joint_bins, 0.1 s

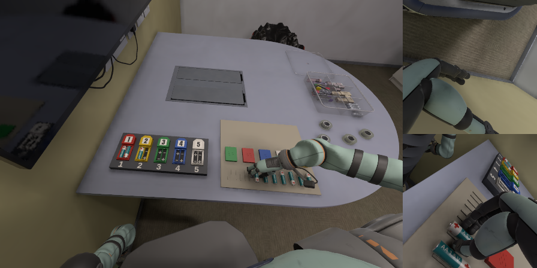R joints -14 80 -13 124 -93 43 111, 288 -309 769, 2 5 -100, 36 93 5, 19, tips 13 23 105, 17 55 106, 3 55 105. L joints 25 1 -1 11 11 -89 1, 109 304 469, -79 60 -5, 8 19 98, 81, tips 13 10 103, 18 -89 104, 3 -90 105. Torso joints 214. Base. Head -17 46. Camera 150 -25 1326, 54 -20 -81, -29 -96 5

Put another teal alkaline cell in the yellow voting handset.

128 128 128 128 128 128 128 45 128 131 128 128 125 128 128 125 127 128 128 128 128 128 128 128 255 128 128 128 128 128 128 128 128 128 128 128 128 128 128 128
